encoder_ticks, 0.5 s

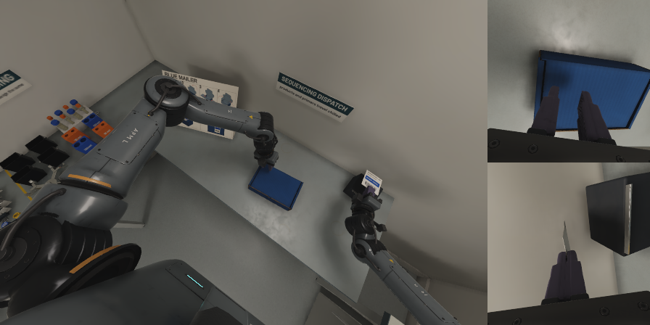R joints 54 52 -104 88 36 -45 -9, 632 -349 973, 92 -18 -34, -34 6 -94, 0. L joints 83 22 -114 82 -52 3 -28, 513 82 937, 1 -21 -98, 2 -98 21, 28. Torso joints 555. Base. Camera 210 30 1664, 33 20 -92, 52 -85 0
2658,2635,862,3052,2461,1536,1943,0,2995,2303,753,2983,1452,2081,1725,28,555,0,0,2048

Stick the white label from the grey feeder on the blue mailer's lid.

2631,2519,763,3174,2759,1421,1678,0,2995,2303,753,2984,1452,2081,1726,28,555,0,0,2048
